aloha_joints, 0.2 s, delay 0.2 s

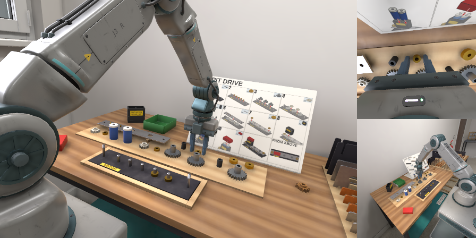R joints 8 44 -4 94 4 42 -13, 605 -102 870, 0 -1 -100, 0 -100 1, 36. Torso joints 532. Base. Camera -69 -311 1220, 87 38 -32, 43 -90 9
[0.138, 0.771, -0.065, 1.641, 0.062, 0.725, -0.230, 0.32, 0.532, 0.000, 0.000, 0.000]

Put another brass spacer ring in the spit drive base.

[0.138, 0.771, -0.065, 1.641, 0.062, 0.725, -0.229, 0.11, 0.532, 0.000, 0.000, 0.000]
